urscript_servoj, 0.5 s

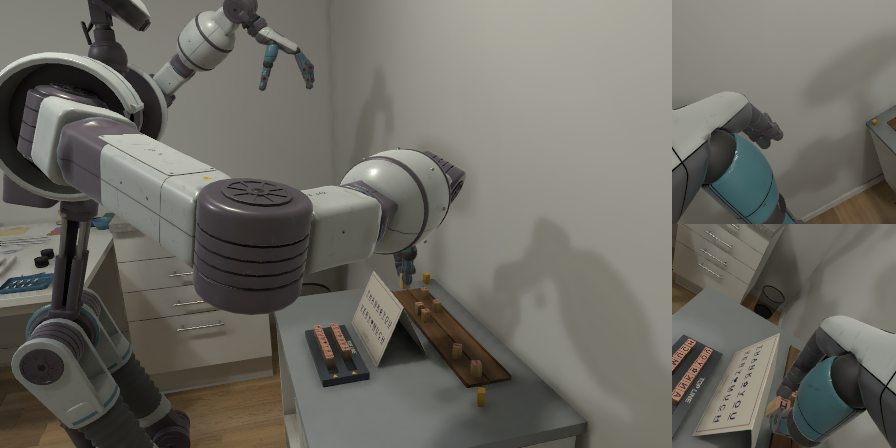R joints 84 59 -77 106 105 -59 -47, 620 -187 212, 1 2 -100, 9 100 2, 4, tips 21 40 153, 24 72 155, 9 55 79. L joints 18 89 37 123 90 -92 32, 480 462 584, 0 0 -100, -100 0 0, 119, tips 21 14 152, 30 -130 154, 6 -130 154. Torso joints 532. Base. Camera 278 -1092 619, 20 93 -30, 97 -22 -3
servoj([1.4718, 1.0252, -1.3473, 1.8488, 1.8280, -1.0263, -0.8133]) # right
rq_move(247) # right
set_thumb([0.021, 0.040, 0.153]) # right
set_index([0.024, 0.072, 0.155]) # right
set_middle([0.009, 0.055, 0.079]) # right
servoj([0.3058, 1.5480, 0.6376, 2.1487, 1.5779, -1.6089, 0.5657]) # left
rq_move(0) # left
set_thumb([0.021, 0.014, 0.152]) # left
set_index([0.030, -0.130, 0.154]) # left
set_middle([0.006, -0.130, 0.154]) # left
set_torso([0.532])
set_base([0.000, 0.000, 0.0000])

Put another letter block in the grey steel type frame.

servoj([1.4943, 0.8943, -1.3801, 1.8038, 2.0235, -1.5633, -1.6057]) # right
rq_move(255) # right
set_thumb([0.023, 0.052, 0.150]) # right
set_index([0.026, 0.060, 0.151]) # right
servoj([0.3072, 1.5485, 0.6389, 2.1489, 1.5788, -1.6100, 0.5660]) # left
